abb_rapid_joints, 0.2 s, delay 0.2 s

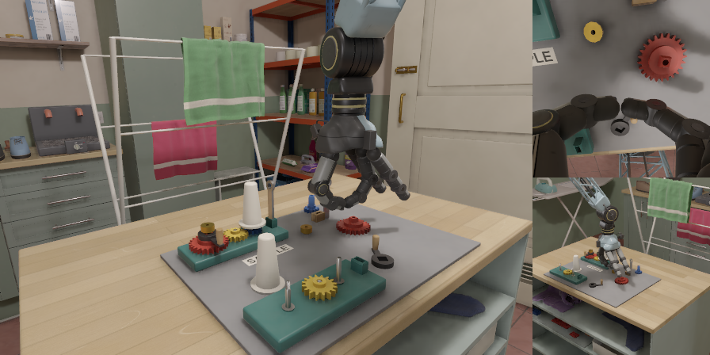R joints 9 46 -19 101 23 37 81, 682 -266 941, 0 0 -100, -54 -84 0, 1, tips 0 -14 158, 30 123 159, 0 10 160, -30 124 157. Torso joints 605. Camera 502 322 1163, 50 -83 -26, -86 -51 -3
MoveAbsJ [9.4,45.7,-18.7,101.3,22.8,36.6,81.4], vmax, fine, tool0;
g_MoveTo 0.8;
Set_thumb [0.0,-14.1,157.9];
Set_index [30.3,122.7,158.8];
Set_middle [0.0,9.9,159.8];
Set_ring [-30.3,124.3,157.4];
Set_torso [605.0];

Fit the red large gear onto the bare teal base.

MoveAbsJ [14.1,46.2,-16.5,98.6,19.6,37.9,71.3], vmax, fine, tool0;
g_MoveTo 34.0;
Set_thumb [0.0,-31.3,158.4];
Set_index [30.3,125.6,156.0];
Set_middle [0.0,29.2,159.8];
Set_ring [-30.3,124.7,157.1];
